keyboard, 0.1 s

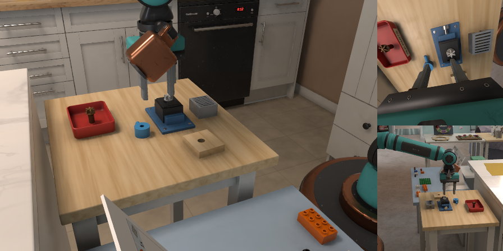R -66 294 672, 0 100 1, 92 0 40, 50. Camera 378, 0 49 87, 100 -1 0

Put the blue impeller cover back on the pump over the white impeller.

> a7 f10 s9
